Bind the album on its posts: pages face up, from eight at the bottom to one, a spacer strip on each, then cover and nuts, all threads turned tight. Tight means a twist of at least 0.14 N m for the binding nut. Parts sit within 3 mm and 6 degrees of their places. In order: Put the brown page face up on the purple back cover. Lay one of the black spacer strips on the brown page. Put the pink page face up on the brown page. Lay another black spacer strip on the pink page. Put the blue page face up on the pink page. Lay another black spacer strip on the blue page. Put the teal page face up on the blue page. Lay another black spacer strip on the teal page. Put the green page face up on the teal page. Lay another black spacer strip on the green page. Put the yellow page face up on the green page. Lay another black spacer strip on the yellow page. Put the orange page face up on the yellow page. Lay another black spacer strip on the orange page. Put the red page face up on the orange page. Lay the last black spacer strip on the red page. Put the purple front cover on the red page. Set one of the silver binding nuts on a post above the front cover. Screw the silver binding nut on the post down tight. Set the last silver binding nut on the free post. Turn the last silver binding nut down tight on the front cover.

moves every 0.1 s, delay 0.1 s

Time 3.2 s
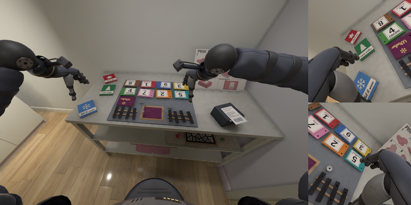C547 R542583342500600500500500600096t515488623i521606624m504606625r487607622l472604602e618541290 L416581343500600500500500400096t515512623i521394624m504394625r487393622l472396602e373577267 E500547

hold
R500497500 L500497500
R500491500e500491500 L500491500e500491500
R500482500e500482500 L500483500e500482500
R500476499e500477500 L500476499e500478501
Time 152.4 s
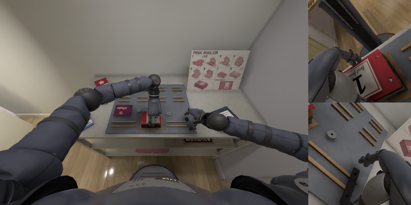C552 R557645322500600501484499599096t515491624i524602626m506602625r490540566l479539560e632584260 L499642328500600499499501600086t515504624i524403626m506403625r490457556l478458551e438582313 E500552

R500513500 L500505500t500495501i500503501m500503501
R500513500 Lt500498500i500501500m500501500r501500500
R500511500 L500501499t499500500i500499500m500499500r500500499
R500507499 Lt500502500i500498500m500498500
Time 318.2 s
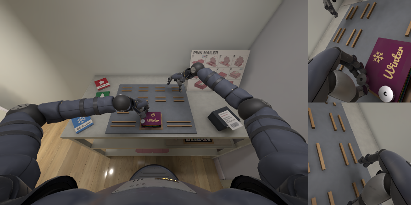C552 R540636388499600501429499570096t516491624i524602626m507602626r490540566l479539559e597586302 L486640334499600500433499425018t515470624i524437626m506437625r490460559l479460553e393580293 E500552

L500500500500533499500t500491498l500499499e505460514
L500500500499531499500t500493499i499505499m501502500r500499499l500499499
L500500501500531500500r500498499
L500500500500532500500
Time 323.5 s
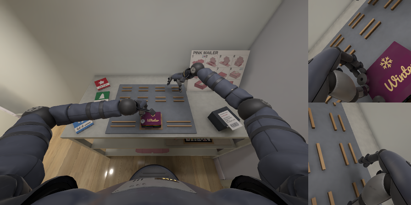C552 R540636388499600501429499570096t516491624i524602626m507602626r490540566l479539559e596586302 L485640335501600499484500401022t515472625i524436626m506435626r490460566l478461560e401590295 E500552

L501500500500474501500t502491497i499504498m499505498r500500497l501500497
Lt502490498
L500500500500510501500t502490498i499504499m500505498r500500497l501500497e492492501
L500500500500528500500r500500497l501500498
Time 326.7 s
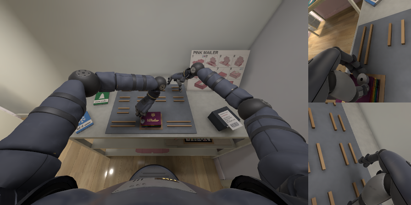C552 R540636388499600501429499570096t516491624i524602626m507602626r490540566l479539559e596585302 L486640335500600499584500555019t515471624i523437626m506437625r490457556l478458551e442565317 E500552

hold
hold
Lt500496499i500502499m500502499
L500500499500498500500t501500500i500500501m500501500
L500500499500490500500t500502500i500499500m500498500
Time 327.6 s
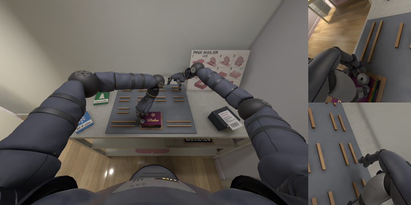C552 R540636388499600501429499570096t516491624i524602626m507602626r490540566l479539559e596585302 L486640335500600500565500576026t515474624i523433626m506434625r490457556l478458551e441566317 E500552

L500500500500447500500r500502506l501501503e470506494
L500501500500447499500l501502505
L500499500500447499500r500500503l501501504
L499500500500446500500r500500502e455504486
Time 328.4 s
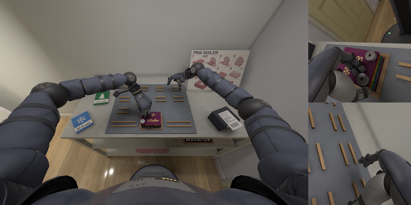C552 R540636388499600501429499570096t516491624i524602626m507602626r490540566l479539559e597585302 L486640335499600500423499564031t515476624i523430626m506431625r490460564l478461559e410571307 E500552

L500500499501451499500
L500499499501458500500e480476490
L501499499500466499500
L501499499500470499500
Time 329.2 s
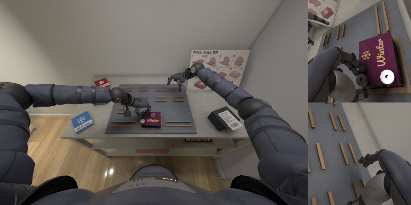C552 R540636388499600501429499570096t516491624i524602626m507602626r490540566l479539559e596585302 L486640334500600500410499456031t515476624i523430626m506431625r490460566l478461559e393565298 E500552

L500500501501460500500t500495500i500506500m500505500e504550487
L500500501501452500500i500507500
L500499501501447500500t500495500i500506500m500505500
L501499501500446501500t500496500i500502499m500504500
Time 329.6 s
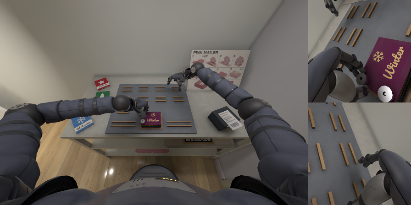C552 R540635388499600501429499570096t516491624i524602626m507602626r490540566l479539559e597585302 L486640334500600499450499413023t515472624i524435626m506434625r490460566l478461559e395583293 E500552

L500500500500452501500t501498499i500503499m500501499
L500500500500461501500t502493498i499505498m500502498r500500498l501500498
L500500500500477501500r500500497e522509507
L501500500500494501500l501500497
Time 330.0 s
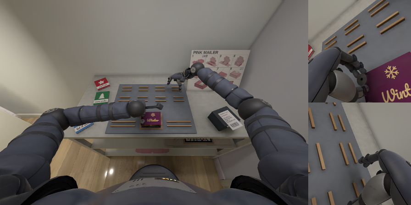C552 R540636388499600501429499570096t516491624i524602626m507602626r490540566l479539559e596585302 L485640335501600500518499402021t514472624i524437626m506436625r490460566l479461559e409595297 E500552

L501500500500514501500t502494499i499504499m500501500r500500497
L500500500500532500500r500500497l500500498
L500500500500544500500l500499498e464476490
L499500499500551500500m500502500r500499498
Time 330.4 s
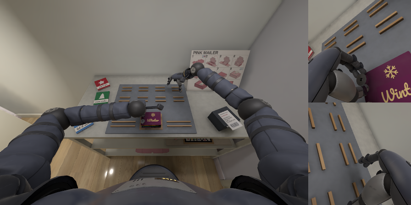C552 R540636388499600501429499570096t516491624i524602626m507602626r490540566l479539559e596586302 L486640335500600500502500400020t515471624i523437625m506436625r490460562l479461556e406593296 E500552

L499500499500553500500t500493498l500499498
L500501499499552499500t499493498i500505499r500499498e477466496
L500500499499546499500e488458506
L500500500500538499500m500503499r500499498l500500499e498454513
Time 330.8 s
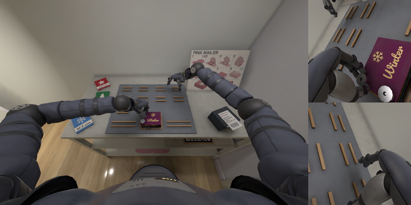C552 R540636388499600501429499570096t516491624i524602626m507602626r490540566l479539559e597586302 L486640334499600500433499425019t516471624i524437626m506436625r490459560l479459554e393580293 E500552

L500500500500532499500t500494499i499504499m500502499e505461514
L499500501499530500500t500495499i499503499
L499500501500531500500r500500501
L500500500500532499500l501500501e508503506
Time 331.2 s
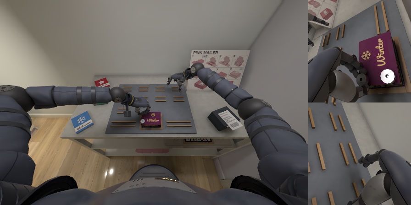C552 R540636388499600501429499570096t516491624i524602626m507602626r490540566l479539559e596586302 L485640335499600500405499468019t515471624i524437626m506437625r490458558l478459553e394565298 E500552

L500500500500532499500t499494499i499504499
L500500500499538500500t499493498i499505499
L500500500500545500500r500499499l500500499e525512515
L501500500500550500500t498494498
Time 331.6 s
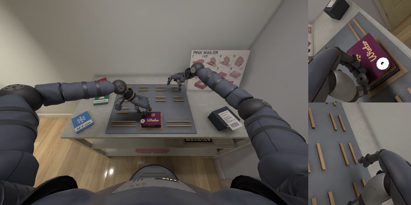C552 R540636388499600501429499570096t516491624i524602626m507602626r490540566l479539559e597585302 L486640335499600500401499517019t517470624i524436626m506436625r490459559l479459554e399568302 E500552

L501500499500552500500t496495499
L501500500500554500500t494494498m501503499e546504521
L501500501500554500500i500503499
L501500501500554500500r499500499e548496517
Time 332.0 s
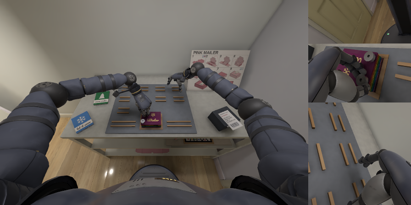C552 R540636388499600501429499570096t516491624i524602626m507602626r490540566l479539559e597585302 L486640334500600500439500580019t517471624i523438626m506436625r490458558l479459553e415571310 E500552

L502500501501554500500
L502500500501555501500
L501500499501555501500e535491507
L500500499501554501500
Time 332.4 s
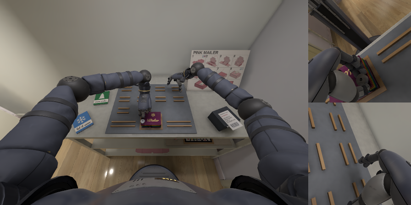C552 R540636388499600501429499570096t516491624i524602626m507602626r490540566l479539559e596585302 L486640335501600500514500599019t516471624i524437626m506437625r490458558l478459552e433570315 E500552

L500500500501553501500m500501500l500499500e520488503
L500500500501543501500
L500500500501529501500
L500500500500515500500t497494499m500501500
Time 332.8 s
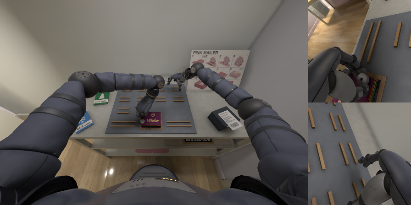C552 R540636388499600501429499570096t516491624i524602626m507602626r490540566l479539559e596586302 L486640335500600500577500564020t515471624i524437626m506437625r490458557l478459552e442566317 E500552

Lt499493499i499505499
L499500501t500494499
Lt500493498
hold
Lt500497499i500503499
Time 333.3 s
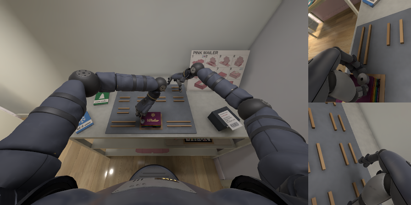C552 R540636388499600501429499570096t516491624i524602626m507602626r490540566l479539559e596586302 L486640335500600500584500554019t513471624i524436626m506437625r489458557l478458552e442565317 E500552

Lt500501500i500499500m500499500
L499500500500494500500t500502500i500498500m500498500
L500500500500484500500t500503500i500497500m500497500
L500500500500470500500t500504500i500496500m500496500e494505499
L500501500500457500500t501504500i500494500m500495500r500500502l500500502
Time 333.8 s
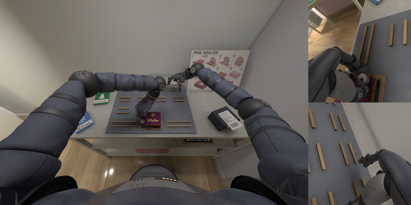C552 R540636388499600501429499570096t516491624i524602626m507602626r490540566l479539559e596586302 L486640335500600500578500563024t513474624i524434626m506435625r489458557l478458552e442566317 E500552

L499500500500450500500t501502500i500496499r501502503l500500503e481510497
L499500500500447500500i500499499r501503504l501502504
L499500500500447500500t501500500r500502504l500501503e466506493
L500500499500447500500r500501503
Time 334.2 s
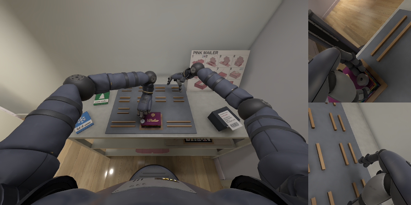C552 R540636388499600501429499570096t516491624i524602626m507602626r490540566l479539559e596586302 L485641335500600500519500598032t514477624i524430625m506430625r490460560l478459555e434570315 E500552

L500500499500447500500r500500502l500500502e457503488
L500500499500446499500r500500502
L500500500501446499500r500499503l501501502e452498481
L500499500501447500500r500500502
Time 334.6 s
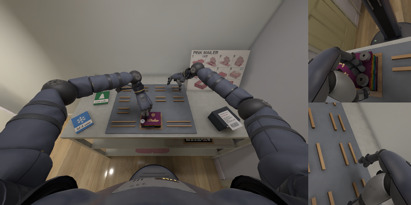C552 R540636388499600501429499570096t516491624i524602626m507602626r490540566l479539559e596585302 L486641335499600500443500582032t515477624i524430625m506430625r490461564l478460558e417571310 E500552

L500499499500448500500r500499501
L500500499501450499500e466488481
L500500499501455499500e477478488
L500499499501463500500
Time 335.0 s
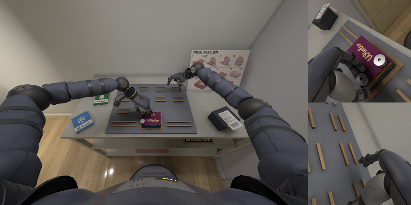C552 R540636388499600501429499570096t516491624i524602626m507602626r490540566l479539559e597585302 L485640335499600500402499519032t515477624i524430625m506430625r490460566l479461559e400568302 E500552

L500500499500469500500
L501500499500472499500e494493496
L501500498500471499500e490511491
L501500498500469500500e490532487
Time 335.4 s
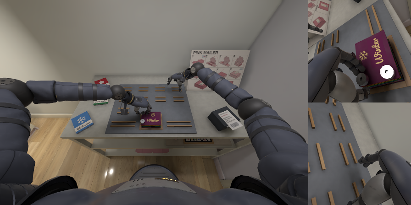C552 R540636388499600501429499570096t516491624i524602626m507602626r490540566l479539559e596586302 L485640335499600500404499471032t515477624i524430625m506430625r490460566l479461559e395561300 E500552

L500500500500468500500e493540486
L499500502500464500500t500494500i500504500m500505500e499548485
L500500502500455500500t500491500e509549490
L500500501501448501500t500496500i500504500m500505500
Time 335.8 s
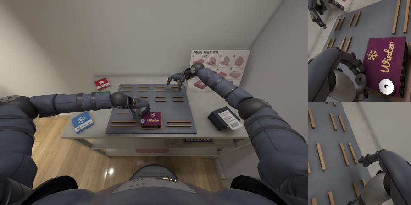C552 R540636388499600501429499570096t516491624i524602626m507602626r490540566l479539559e597585302 L486641334500600499429499430030t515476624i524431625m506431625r490460566l479461559e393576294 E500552

L501499501501446501500t500497500i500504500m500505500
L501499500501449500500t501502500i500504500m500501500
L501500500500457501500i500504500m500499500e536521512
L501500500500469501500t501495499i499500500m500502499
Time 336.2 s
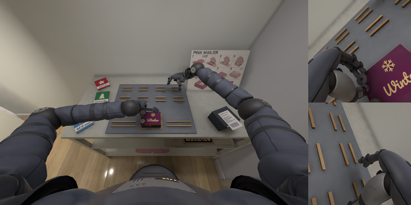C552 R540636388499600501429499570096t516491624i524602626m507602626r490540566l479539559e596585302 L485640335501600500497500400021t514472624i524436625m506436626r490460566l479461559e404592296 E500552

L500500499t501491498i499501499m500505498r500500497l500500497
L500501499500504501500t501494499m500504499
L500500500500523501500i500502499r500500497
L499500500500538500500r500500497l501499498e467478492
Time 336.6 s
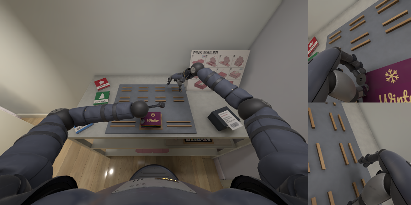C552 R540636388499600501429499570096t516491624i524602626m507602626r490540566l479539559e596586302 L486640335500600500521500402020t515471624i523436625m506436625r490460563l478461557e410595298 E500552

L499500500499548500500t499495499
L500500499499552500500t497494499r500499498l500499498
L501500499500553499500r500499498
L501500499500550499500t497494498i499504499l500499498e482462501
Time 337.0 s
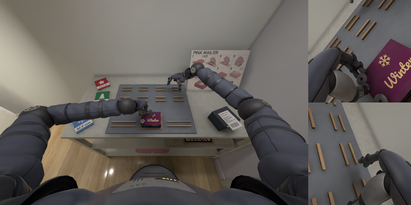C552 R540636388499600501429499570096t516491624i524602626m507602626r490540566l479539559e597586302 L486640335499600499458499409020t517471624i524436625m506437625r490459561l479460555e397585294 E500552

L501500499500542499500m500503499r499499498e493453511
L501499500499534499500e501455514
L500499500499531499500t496494499r500499498l500500499
L499499501500531500500
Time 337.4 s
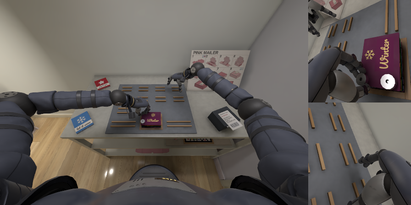C552 R540636388499600501429499570096t516491624i524602626m507602626r490540566l479539559e597585302 L486641334499600499412499452020t517471624i523436625m506437625r490458559l478459553e393568297 E500552

L500500500500532500500t497496499i500501500m500502499e509496508
L500500499500532499500r500500501l501500501
L501499498500535499500i500503499e513510508
L501499498500541500500t498495499i500504499
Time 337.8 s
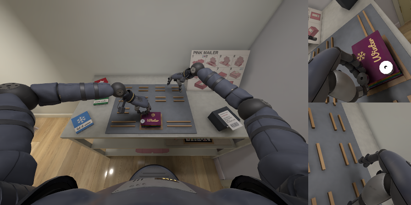C552 R540636388499600501429499570096t516491624i524602626m507602626r490540566l479539559e597585302 L485641335499600500400499496020t514471624i523435625m506438625r490458558l478459552e397566300 E500552

L501500499500547500500
L501500500500551500500e537509520
L500500499499554500500t500494499
L500499499500555500500e546500520
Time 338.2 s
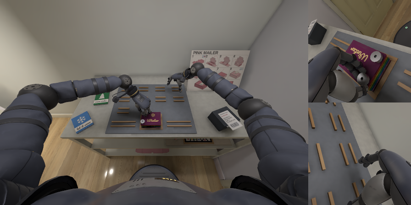C552 R540636388499600501429499570096t516491624i524602626m507602626r490540566l479539559e597586302 L486641335500600501419500558019t513471624i524435625m506438625r490458559l479459553e408571306 E500552

L500500499500554500500r500500499l500500499
L499500500500554501500t500493498i499504499m500502500e547496515
L499500500500554501500t499493498
L500500500501554501500t497493498e537492508
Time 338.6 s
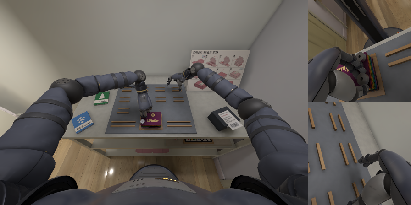C552 R540636388499600501429499570096t516491624i524602626m507602626r490540566l479539559e596586302 L486641335501600500485500599019t515471625i524436625m506438625r490458558l479459553e427571314 E500552

L499500500501554501500
L498500500500553500500e522488504
L498500501500548500500t500495499i500506499
L499500502500535501500
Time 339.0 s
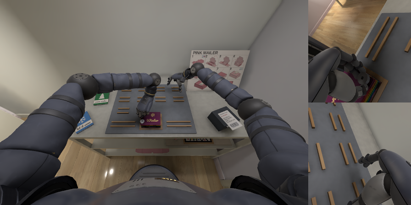C552 R540636388499600501429499570096t516491624i524602626m507602626r490540566l479539559e596586302 L486641334501600500560500580018t513470624i523434625m506439625r490458558l479459552e440567317 E500552

L500500501500521500500
L499500501500509500500
L499500501
hold
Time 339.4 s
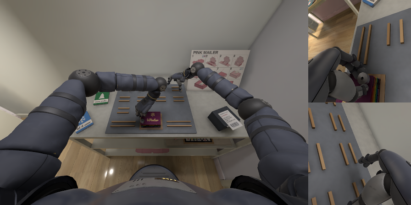C552 R540635388499600501429499570096t516491624i524602626m507602626r490540566l479539559e596585302 L486640335500600499585500553018t514470624i524435626m506439625r490458558l479459552e442565317 E500552

hold
Lt500495499i499503499m501500500
L499500501501498500500t500499500i500501500m501500500
L500500501501489500500t500501500i500499500m500499500
L500500501500478499500t500502500i500498500m499498500
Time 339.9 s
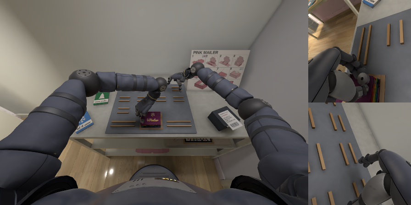C552 R540635388499600501429498570096t516491624i524602626m507602626r490540566l479539559e596585302 L486640335499600500584500555020t514471625i524435626m506439625r490458558l479459552e443565317 E500552

L499500501500464499500t500503500i500496500m499496500e492507499
L499500500500452499500t500505500i500496500m500495500
L500500500500447500500t501504500m501494500r500500503l500500502e477509496
R499500497 L500501500500446500500t501502500r500500504l500500503
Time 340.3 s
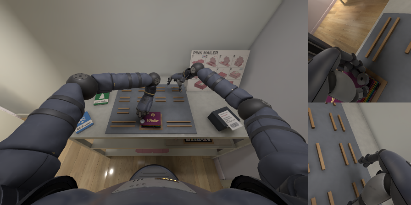C552 R540636388499600501429499570096t516491624i524602626m507602626r490540566l479539559e596586302 L485641335500600500540500591028t513475625i524431626m505433625r490458558l479459552e439568316 E500552

R497499490500497500500 L500500500500446500500r500501503l500501503e462506491
R494500480501494500500 L500500499500446499500t501500500r500501502l501502505
R490500466502491501500 L500499499500447499500r500500502l501502503e453502485
R487500454501488502500 L500500499500447499500r500500502l500501503
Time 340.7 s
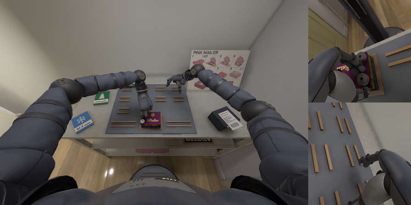C552 R538636382499600502425498566096t516491624i524602626m507602626r490540566l479539559e599586300 L486641335499600500463500593031t515476625i524430626m506430625r490459562l479460557e424571313 E500552

R486499449501486503500 L500499499501446500500r500500502e453497480
R485500448501485503500 L500500499501446500500r499500502
R485501449501485503500 L500499500501448499500e461490479
R485501452501486503500 L500500500501451499500r500501501e470482484
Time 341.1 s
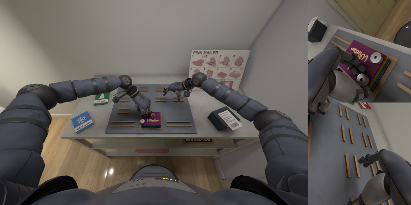C552 R531636360494600504413493549096t516491624i524602626m507602626r490540566l479539559e609589292 L485641335499600500408499538031t515476624i524430626m506430625r490459564l478461559e405570305 E500552

R487502459501489502500 L500500499501458499500r500501501e480476490
R490503467500491502500 L501500499500466499500
R492504472500492502500 L501500499500471500500
R492505474500492502500 L500500499500472500500r500500501e494500495
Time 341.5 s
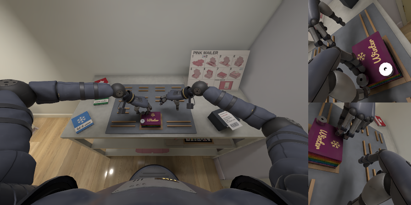C552 R526637344491599504407490535096t516491624i524602626m507602626r490540566l479539559e614591285 L486641335499600500402499481031t515476625i524430626m506430625r490460565l478461559e396562301 E500552

R492505473500492502500e506500494 L500500499500470500500e490522488
R491504472500492501500 L500500500500468499500e489537485
R491504472500492501500 L500500501500467500500e494544485
R493505476500493502500 L500500501500461500500e503546488
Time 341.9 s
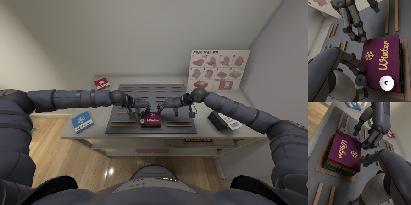C552 R523639332488599504403488523096t516491624i524602626m507602626r490540566l479539559e617591282 L486640334500600499419500441031t515476625i524430626m506430625r490460566l478461559e393568297 E500552

R495506482500495502500 L500500501501452500500
R497507489500497501500 L500500501501448500500
R499508495 L501499501501449501500
R500508499 L501500501500460501500e531519513
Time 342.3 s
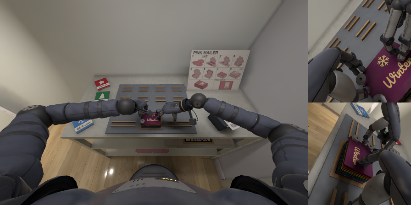C552 R521641325486599503402486517096t516491624i524602626m507602626r490540566l479539559e618593280 L485640335501600500475500403031t515476625i524430626m506430625r490460566l478461559e397586294 E500552

R500507501 L501500500500475501500
R500505500 L500500500500488501500
R500504500499500499500m499500500
R500504500
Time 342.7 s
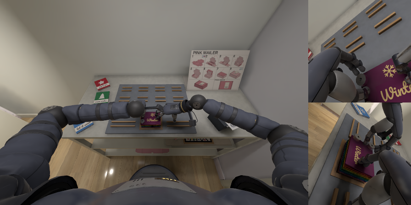C552 R520643325485599503403485517096t516491624i524602626m507602625r490540566l479539559e617594279 L485640335500600500508500400031t515476625i524430626m506430625r490460566l478461559e407592298 E500552

hold
hold
L500501500500501500500t500498500i500503500m500502500
L499502500t500494500i500506500m500510500
L498501500500501500500i500506500
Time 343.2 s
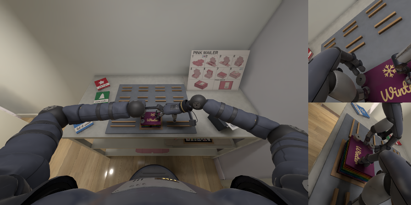C552 R520643325485599503403485517096t516491624i524602626m506603625r490540566l479539559e617594279 L486640335500600500508500400031t515476625i524431626m506430625r490460566l478461559e407592298 E500552

Lt500495500i500506500m500505500
Lt500499500i500502500m500502499
Rm500499501 L500501500t501487496i499506498m499507497r500500498l501500499
Ri500500499 Lt502477492i498511496m499512495r500500497l501500497
Li498510496
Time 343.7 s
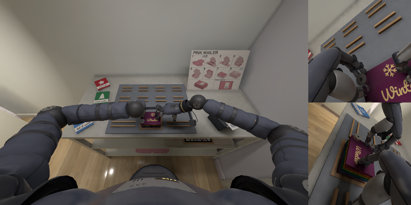C552 R520643325485599503403485517096t516491624i524602626m506603625r490540566l479539559e617594279 L485641335500600500507500400020t515472625i524437626m506436626r490460566l478461559e406592298 E500552

Ri500500499m500498502 Lt502478493i498511497m500513495r500500497l501500497
Ri500502498 L499500501500501500500r500500497
Ri500503498 L499500500500505500500l501499498
Ri500504497 L500500500500510500500m499512495r500500497l500500498
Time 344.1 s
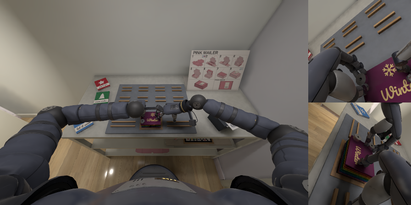C552 R520643325485599503403484517095t516491624i523599626m506603626r490540566l479539559e617594279 L485641335500600500506500400018t515470624i524438625m507437626r490460562l479461555e406592298 E500552

Ri501506497 L500500500500516500500
Ri501504498m500498500 L500500500499521500500r500499497l500500498
Ri500501500 L500500500499524500500
Ri500498501 L500500500500523499500t499477492i498512496r500499498l500499498e483486494
